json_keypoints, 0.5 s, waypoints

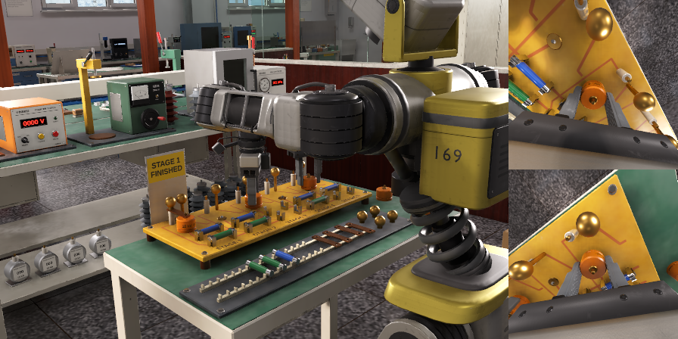R 518 -236 54, 0 0 -100, -32 -95 0, 43. L 516 -26 55, 0 0 -100, 66 -75 0, 43. Base. Camera -460 820 483, 73 -63 -27, -66 -75 -3
{"right": {"points": [518.0, -236.2, 173.9, 527.9, -206.1, 54.0, 507.7, -265.6, 53.9]}, "left": {"points": [515.7, -26.1, 174.8, 536.6, -49.6, 54.9, 495.1, -2.5, 54.8]}, "base": [0.0, 0.0, 0.000]}

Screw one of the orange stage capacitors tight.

{"right": {"points": [517.7, -236.0, 171.9, 547.1, -234.4, 51.9, 488.6, -237.0, 51.8]}, "left": {"points": [515.7, -25.8, 174.7, 503.0, -52.4, 54.7, 528.7, 0.5, 54.7]}, "base": [0.1, -0.1, 0.000]}
